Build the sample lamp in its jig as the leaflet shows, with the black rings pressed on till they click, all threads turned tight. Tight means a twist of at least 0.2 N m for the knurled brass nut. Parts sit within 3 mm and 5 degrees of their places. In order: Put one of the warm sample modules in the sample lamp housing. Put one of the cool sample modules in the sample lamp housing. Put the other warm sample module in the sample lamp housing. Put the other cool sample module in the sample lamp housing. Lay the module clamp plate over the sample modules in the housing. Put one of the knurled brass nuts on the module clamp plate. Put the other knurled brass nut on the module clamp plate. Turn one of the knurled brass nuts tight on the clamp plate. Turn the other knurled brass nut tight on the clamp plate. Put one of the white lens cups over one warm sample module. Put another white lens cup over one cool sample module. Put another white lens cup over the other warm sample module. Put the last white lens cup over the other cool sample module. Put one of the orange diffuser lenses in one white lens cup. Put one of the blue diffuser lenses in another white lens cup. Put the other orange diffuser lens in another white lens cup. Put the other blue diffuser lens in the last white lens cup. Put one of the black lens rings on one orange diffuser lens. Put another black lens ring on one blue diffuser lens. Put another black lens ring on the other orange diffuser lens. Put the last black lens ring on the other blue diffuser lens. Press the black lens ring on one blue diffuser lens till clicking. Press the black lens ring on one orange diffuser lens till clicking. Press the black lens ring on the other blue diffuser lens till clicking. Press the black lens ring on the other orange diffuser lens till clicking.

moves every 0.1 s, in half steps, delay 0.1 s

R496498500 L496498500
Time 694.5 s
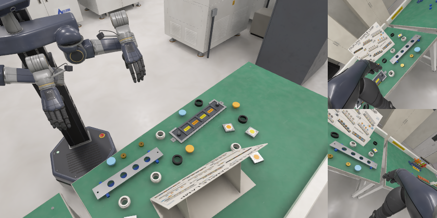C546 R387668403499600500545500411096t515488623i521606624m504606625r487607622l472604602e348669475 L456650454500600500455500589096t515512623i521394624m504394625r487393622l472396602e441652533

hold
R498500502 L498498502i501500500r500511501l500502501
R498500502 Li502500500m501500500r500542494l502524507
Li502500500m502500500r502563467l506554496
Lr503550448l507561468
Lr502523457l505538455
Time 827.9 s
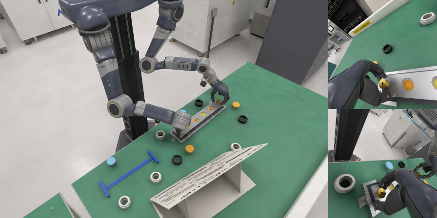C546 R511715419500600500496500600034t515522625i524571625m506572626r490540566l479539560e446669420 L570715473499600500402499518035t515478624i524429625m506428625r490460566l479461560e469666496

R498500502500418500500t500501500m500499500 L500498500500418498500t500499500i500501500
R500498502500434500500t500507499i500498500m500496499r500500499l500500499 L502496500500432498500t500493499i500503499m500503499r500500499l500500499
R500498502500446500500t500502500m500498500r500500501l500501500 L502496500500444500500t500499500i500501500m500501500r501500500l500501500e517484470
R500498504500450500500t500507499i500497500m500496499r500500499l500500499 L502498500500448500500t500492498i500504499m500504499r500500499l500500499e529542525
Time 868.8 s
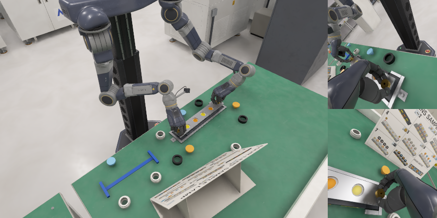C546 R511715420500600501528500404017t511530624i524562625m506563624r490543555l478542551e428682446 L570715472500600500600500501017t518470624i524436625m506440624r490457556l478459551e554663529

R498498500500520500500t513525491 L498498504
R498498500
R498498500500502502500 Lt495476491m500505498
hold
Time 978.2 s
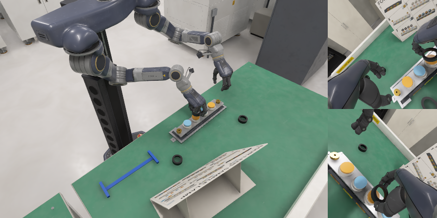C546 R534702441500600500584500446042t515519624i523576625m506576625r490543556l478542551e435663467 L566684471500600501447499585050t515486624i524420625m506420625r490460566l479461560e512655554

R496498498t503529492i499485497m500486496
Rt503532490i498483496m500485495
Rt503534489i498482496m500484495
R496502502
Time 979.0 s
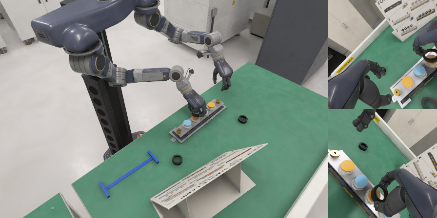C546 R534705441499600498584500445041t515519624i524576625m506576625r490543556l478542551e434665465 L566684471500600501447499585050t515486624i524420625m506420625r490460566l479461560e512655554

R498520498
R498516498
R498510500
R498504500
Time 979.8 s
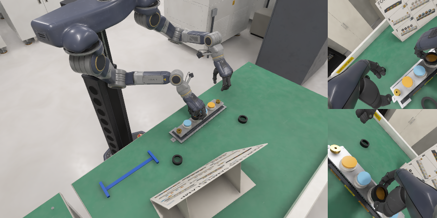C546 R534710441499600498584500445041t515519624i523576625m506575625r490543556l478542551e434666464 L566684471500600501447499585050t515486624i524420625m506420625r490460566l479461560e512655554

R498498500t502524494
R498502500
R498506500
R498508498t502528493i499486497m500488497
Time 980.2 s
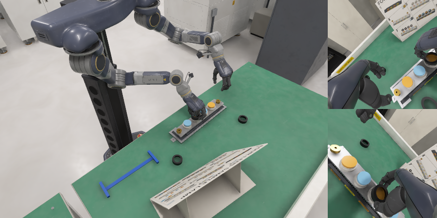C546 R534710442499600498584500446042t515519624i523576625m506575625r490543556l478542551e434666464 L566684471500600501447499585050t515486624i524420625m506420625r490460566l479461560e512655554

R498506498t502531491i498484497m500486496
R496506498t503534489i498483496m500484495
hold
hold
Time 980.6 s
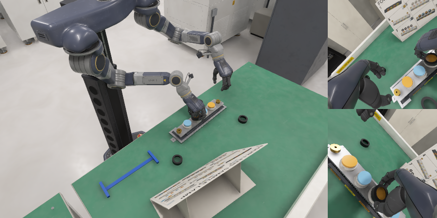C546 R534711441500600498584499446041t515519624i523575625m506575625r490543556l478542551e433666463 L566684471500600501447499585050t515486624i524420625m506420625r490460566l479461560e512655554

R498500498500500500500m500485496
hold
R498500500
hold
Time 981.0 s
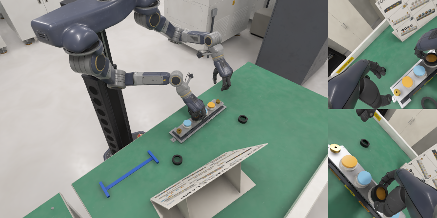C546 R534711441500600498584499446041t515519624i523575625m507575625r490543556l478542551e433666463 L566684471500600501447499585050t515486624i524420625m506420625r490460566l479461560e512655554

hold
hold
Rt502526494i499487498m500488497
Rt501509498i500495499m500496499
Rt500499500i500501500m500501500
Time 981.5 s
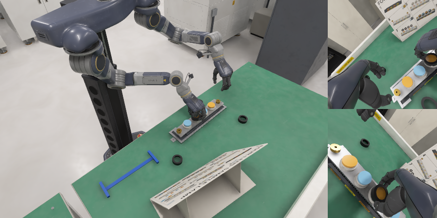C546 R534711442500600498584499446042t515519624i524576625m507576625r490543556l478542551e433666464 L566684471500600501447499585050t515486624i524420625m506420625r490460566l479461560e512655554

Rt500498500i499502500m500502500
Rt500497500i499503500m500503500
Rt500497500i500504500m500504500
Rt500494500i500506500m500505500r500498504l501498503
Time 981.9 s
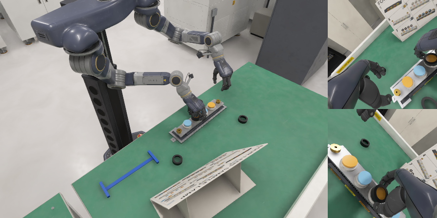C546 R534711442500600498584499446049t515515624i523579625m507579625r490543556l478542551e433666464 L566684471500600501447499585050t515486624i524420625m506420625r490460566l479461560e512655554

Rt500496500i500503500m500502500r500499504l500499503
Ri501500500m500501500r500498507l500499504
Ri500499500l500499502
R498496498t500498500i500501500m500502500r500500504l501497504
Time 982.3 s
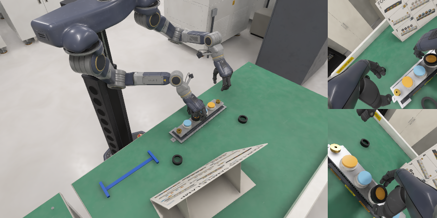C546 R534711442500600498584499446055t515512624i524582625m507582625r490540563l478541555e433666464 L566684471500600501447499585050t515486624i524420625m506420625r490460566l479461560e512655554

R496482498r500500502l501498503
R494466496r500500502l500500504
R487460476l500500501
R477462453r500500501l500500501
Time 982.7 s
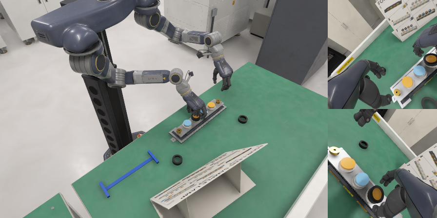C546 R533705439500600498584499446059t515510624i523583625m507584625r490540565l479539559e433665465 L566684471500600501447499585050t515486624i524420625m506420625r490460566l479461560e512655554

R466476427r500500501
R460488413502500500500i500501500
R455496407e489526464
R455500405e491528458
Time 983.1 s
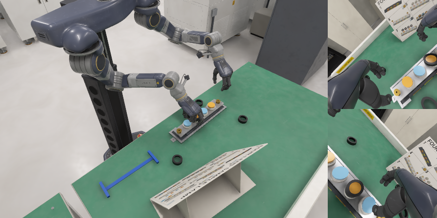C546 R525702422500600499584499446059t515510624i523584625m507584625r490540566l479539559e431669460 L566684471500600501447499585050t515486624i524420625m506420625r490460566l479461560e512655554

R457508407e491528456
R457514409
R457520409502500500500
R460524411
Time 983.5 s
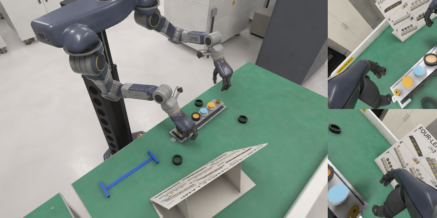C546 R516705401500600500584500446059t515510624i523584625m507584625r490540566l479539559e428675449 L566684471500600501447499585050t515486624i524420625m506420625r490460566l479461560e512655554

R462528419
R466530431
R473528447
R479522461e500502488
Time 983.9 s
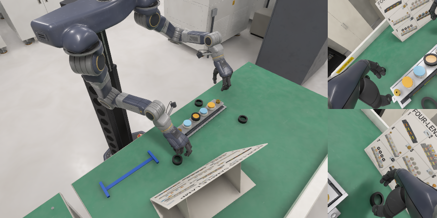C546 R509711386500600500584500446059t515510624i523584625m507584625r490540566l479539559e425678442 L566684471500600501447499585050t515486624i524420625m506420625r490460566l479461560e512655554

R487512478e504500494
Re502500496
hold
hold
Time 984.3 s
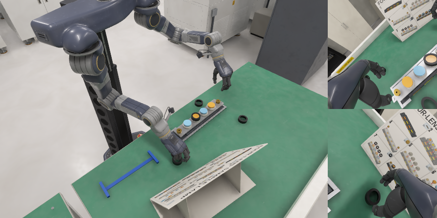C546 R508713383500600500584500446059t515510624i523584625m507584625r490540566l479539559e425678442 L566684471500600501447499585050t515486624i524420625m506420625r490460566l479461560e511655554

hold
hold
R498500502
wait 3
R498514500
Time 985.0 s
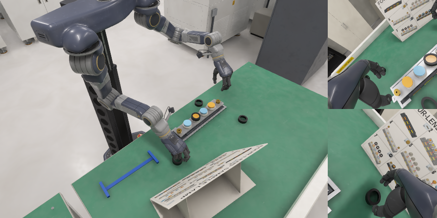C546 R508713383500600500584500446059t515510624i523584625m507584625r490540566l479539559e425678442 L566684471500600501447499585050t515486624i524420625m506420625r490460566l479461560e511655554

R496528500
R496534500
R498534500t500501500i500499500
R498530500t500508500i500496500m500497499r500500499
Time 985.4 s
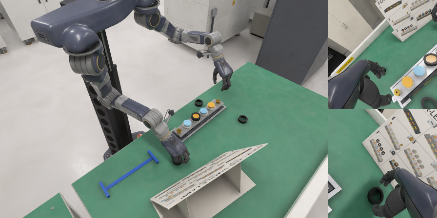C546 R508719383500600500584500446059t515510624i523584625m507584625r490540566l479539559e425678444 L566684471500600501447499585050t515486624i524420625m506420625r490460566l479461560e511655554

R496522498t500502500i500497500m500498500r499500500e504498504
R496512498500500500500t500509499i500495500m500495499r500500499l500501499e504500502
Rt500498500i500500501m500500501r500500501l500501500e502500498
Ri500501500l500500501
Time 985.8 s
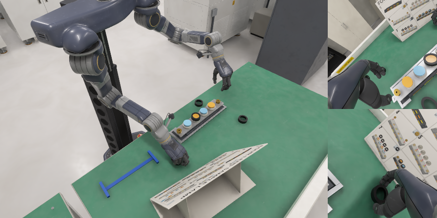C546 R508723383500600500584500446048t515516624i523580625m507580625r490540565l478539559e425677445 L566684471500600501447499585050t515486624i524420625m506420625r490460566l479461560e512655554

Rt500502501i500496500m500497501
Rm500495500
Rt500505500i500495500m500494500
Rt500501500i500495500m500494500
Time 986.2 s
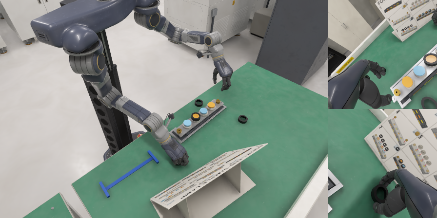C546 R508723383500600500584500446045t515517625i523577625m507578626r490540566l478539560e425677445 L566684471500600501447499585050t515486624i524420625m506420625r490460566l479461560e511655554

Rt500507499i500497500m500497499r500500499l501500499
Rt501521496i499492499m499492497r500500497l501500498
Rt503534490i499487497m499487495l501500497
Rt503535489i499484496m499484495r500500497
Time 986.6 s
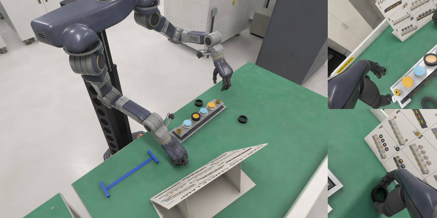C546 R508723383500600500584500446042t515518624i523575626m506576625r490540565l479539558e425677445 L566684471500600501447499585050t515486624i524420625m506420625r490460566l479461560e511655554

Rt503535489i498482496m500482495r500500497l501500497
Rt503534489m500482494r500500497
Rr500500497l501501498
Rr500500497l500500498
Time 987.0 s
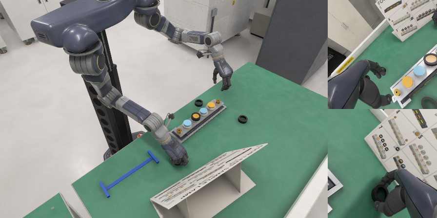C546 R508723383500600500584500446041t515520624i523575625m506576625r490540561l479539555e425677445 L566684471500600501447499585050t515486624i524420625m506420625r490460566l479461560e511655554

hold
R498496500r500501497l500500498
R498482500
R498464500500496500500
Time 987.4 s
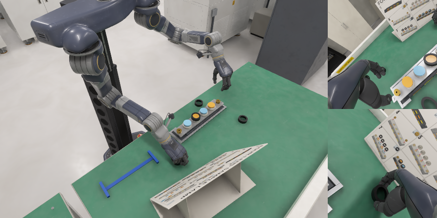C546 R508721383500600500584500446041t515520624i523575625m506576625r490541558l479539553e425677444 L566684471500600501447499585050t515486624i524420625m506420625r490460566l479461560e511655554

R500448502500484500500r499501499l500501499
R502440506502474500500e495516450
R511444522502470500500
R519454537500468500500r500501499l500501499
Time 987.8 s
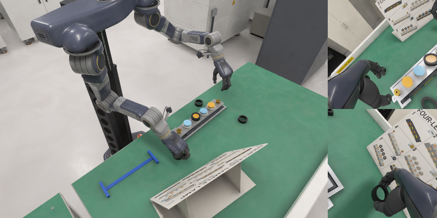C546 R509709386500600500592500460041t515520624i523575625m506576625r490542557l479540552e424680435 L566684471500600501447499585050t515486624i524420625m506420625r490460566l479461560e511655554

R525466549500466500500
R528478555502468500500
R528488557502468500500
R530496557502468500500
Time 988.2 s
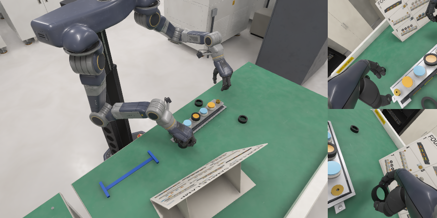C546 R516704397499600500599501485041t515520624i523575625m506576625r490542556l478541551e420682411 L566684471500600501447499585050t515486624i524420625m506420625r490460566l479461560e511655554

R532500557502468500500
R530502555502470498500
R523510545502474498500
R515514532500480498500
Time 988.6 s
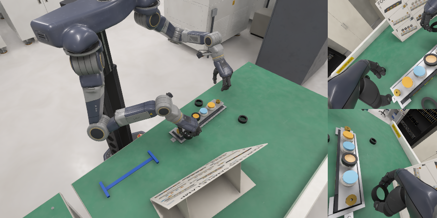C546 R522705409499600500600501508041t515520624i523575625m506576625r490542556l478541551e424679396 L566684471500600501447499585050t515486624i524420625m506420625r490460566l479461560e511655554

R507496520500496498500
R500476514502512500500
R496472518502524500500e516500498
R497478526500530498500
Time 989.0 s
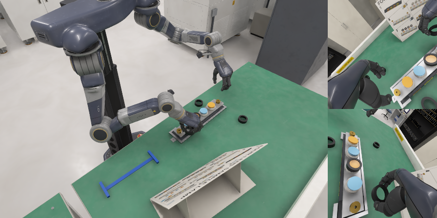C546 R524702413499600501600501502041t515520624i523575625m506576625r490542556l478541551e427679394 L566684471500600501447499585050t515486624i524420625m506420625r490460566l479461560e511655554

R495486534500532500500
R495490536500532500500
R495496534500534500500
R495500536500534500500
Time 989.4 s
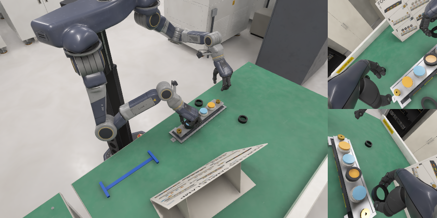C546 R523700421499600501597501476041t515520624i523575625m506576625r490542556l478541551e431680397 L566684471500600501447499585050t515486624i524420625m506420625r490460566l479461560e512655554

R495500536500532500500
R495502534498532500500
R497508532500532500500
R497510530500530500500
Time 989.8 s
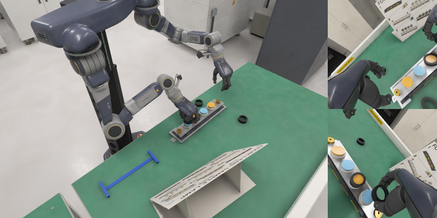C546 R523701429499600500588501453041t515520624i523575625m506576625r490542556l478541551e439679398 L566684471500600501447499585050t515486624i524420625m506420625r490460566l479461560e512655554

R496506516500518500500
R496502504500506500500
hold
hold
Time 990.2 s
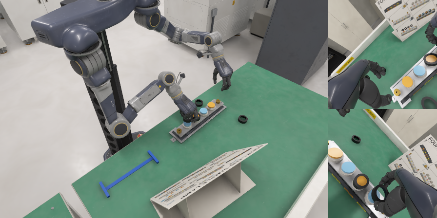C546 R522702431499600500584501446041t515520624i523575625m506576625r490542556l478541551e442678399 L566684471500600501447499585050t515486624i524420625m506420625r490460566l479461560e512655554

hold
hold
R500506500502500498500
R500514498502500496500
R496520498
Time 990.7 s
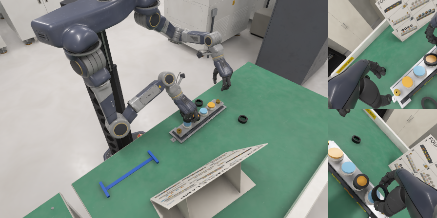C546 R523703431500600501584500446041t515520624i523575625m506576625r490542556l478541551e441679400 L566684471500600501447499585050t515486624i524420625m506420625r490460566l479461560e512655554

R496522500
R498520500
R498518500
R498512498
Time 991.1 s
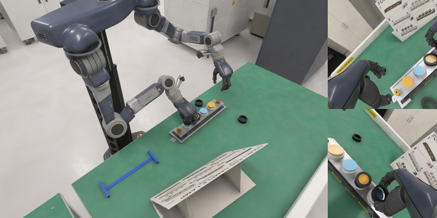C546 R523708431501600501584500446041t515520624i523575625m506576625r490542556l478541551e438680401 L566684471500600501447499585050t515486624i524420625m506420625r490460566l479461560e512655554

R498508498e498498496
hold
hold
hold
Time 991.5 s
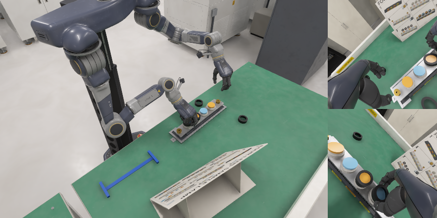C546 R523710431501600501584500446041t515520624i523575625m506576625r490542556l478541551e437680401 L566684471500600501447499585050t515486624i524420625m506420625r490460566l479461560e511655554

R498502500
R500506500
R500508498
R498508498
hold
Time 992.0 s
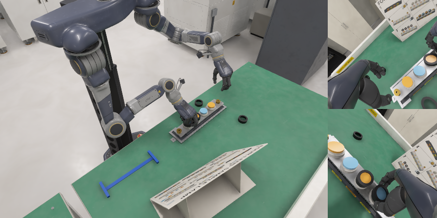C546 R523711431501600501584500446041t515520624i523575625m506576625r490542556l478541551e437680401 L566684471500600501447499585050t515486624i524420625m506420625r490460566l479461560e511655554

hold
hold
R498500498
hold
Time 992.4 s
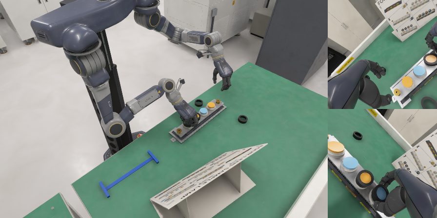C546 R523711431501600501584500446041t515520624i523575625m506576625r490542556l478541551e437680401 L566684471500600501447499585050t515486624i524420625m506420625r490460566l479461560e511655554

hold
hold
R498498500
hold
R498500498
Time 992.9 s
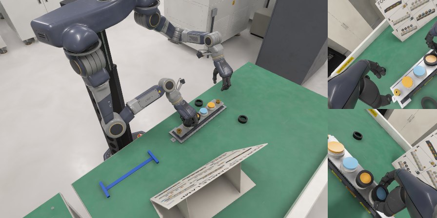C546 R523711431501600501584500446041t515520624i523575625m506576625r490542556l478541551e438680401 L566684471500600501447499585050t515486624i524420625m506420625r490460566l479461560e511655554

hold
Rt501525494i499487497m500488497r500501500
Rt500507499i500496499m500496499r500501500
Rt500499500i500501500m500501500r500499500
Rt500498500i500502500m500502500r500499500
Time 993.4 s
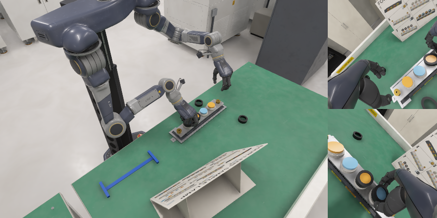C546 R523711431501600501584500446043t515518625i524576625m507577625r490543556l478541551e437680401 L566684471500600501447499585050t515486624i524420625m506420625r490460566l479461560e511655554

Rt500497500i499503500m500503500
Rt500496500i500504500m500504500
Rt500493500i500506500m500506500r500498503l501498502
Rt500496500i500503500m500503500r500499506l500498505
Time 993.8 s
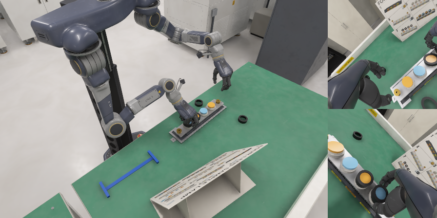C546 R523711431501600501584500446053t515513625i524581625m507582625r490541557l478541551e437680401 L566684471500600501447499585050t515486624i524420625m506420625r490460566l479461560e511655554

Rm500501500r500499505l500499504
Rm500499500r500500503l500500503
R498496500t500498500i500502500m500501500r500500502l500501503 L500502496t500505500i500495500m500495500
R496480500r500500502 L512512488
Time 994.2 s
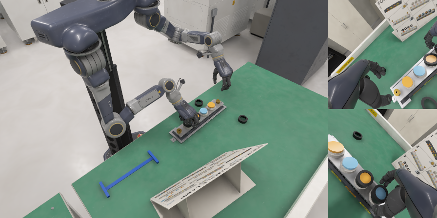C546 R523711431501600501584500446057t515511625i523582625m507583625r490540562l478540556e437680401 L567684471500600501447499585052t515487624i524419625m506419625r490460566l479461560e512655554

R498464496t500499500r500500502l500500502 L525522477500502500500
R504450482r500500502 L539532469500504500500
R509448464r500500502l501500501 L549542461
R518464437r500500502l501500501 L557550454500504498500
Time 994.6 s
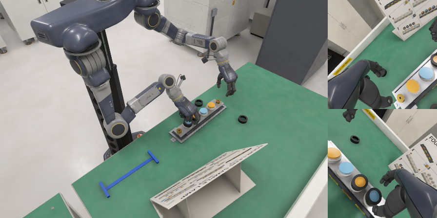C546 R524701427501600501584500446059t515510625i523584625m507584625r490540565l478540558e441678398 L575692465499600501448499586060t515491624i524415625m506416625r490460566l479461560e518655548

R524484415 L563554450498506498500e547492449
R524496413498500502500l500499501 L565554448498506498500e548488443
R522504425 L565554450500504498500e544488435
R516510444 L559550454500504498500e538490433
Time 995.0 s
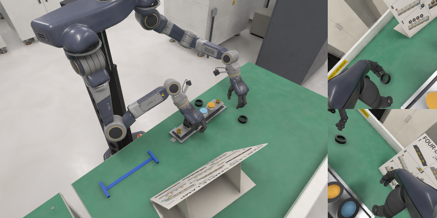C546 R530699409500600500584500446059t515510625i523584625m507584625r490540566l479539560e440677393 L590704454499600501452499588060t515491624i524415625m506416625r490460566l479461560e528653535

R509514462 L551542461498504498500e532490437
R503510480 L539534467
L529524477498502496500
L514510490
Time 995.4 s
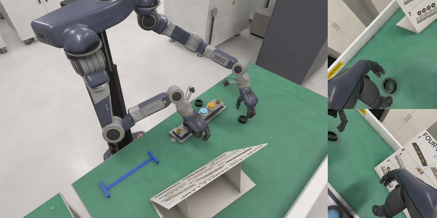C546 R532702404500600500584500446059t515510625i523584625m507584625r490540566l479539560e439677393 L599713446499600500455500589060t515491624i524415625m506416625r490460566l479461560e534651523

L502500498500500498500
L498498500
hold
L498502500
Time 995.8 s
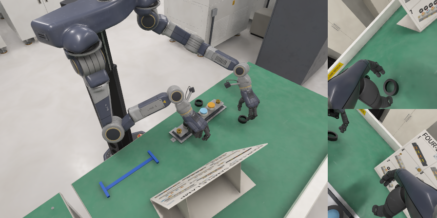C546 R532702404500600500584500446059t515510625i523584625m507584625r490540566l479539560e439677393 L600713446500600500455500589060t515491624i524415625m506416625r490460566l479461560e534651522

L500514500
L500524500
L500530500
L498532500t500498500
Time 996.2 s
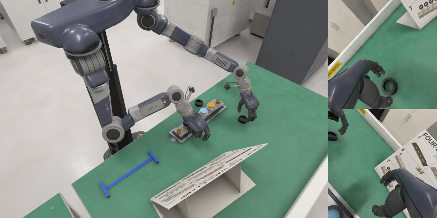C546 R532702404500600500584500446059t515510625i523584625m507584625r490540566l479539560e439677393 L601718446500600500455500589060t515491624i524415625m506416625r490460566l479461560e533653520

L496528500t500490500i499504500m500504500r500500499l500499499
L498520500t500497500i500503500m500503500r500500501
L498508500t501489499i499506500m500505500r500500499
Lt500503500i500501500m500501500r500500501l500500501
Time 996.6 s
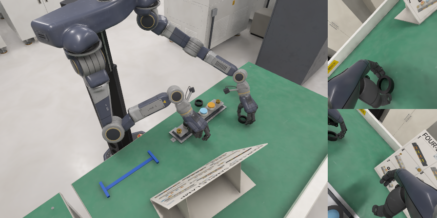C546 R532702404500600500584500446059t515510625i523584625m507584625r490540566l479539560e439677393 L600723446500600500455500589050t515484624i524419625m506419625r490460566l479460559e533654518

L498498500
Lt499498500i500505500m500505500
Lt500496500i500505500m500505500
Li500505500m500505500
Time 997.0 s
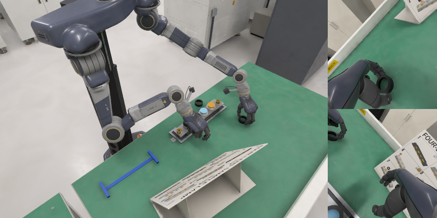C546 R532702404500600500584500446059t515510625i523584625m507584625r490540566l479539560e439677393 L601723446500600500455500589045t515483624i524423626m506423625r490460566l478461560e533654518

Lt500499500i500501500m499500500
Lt501486498i500506499m500506499r500500498l501500498
Lt502473494i499512498m500512497r500500497
Lt503466490i498517496m500516495r500500497l501500497
Lr500500497
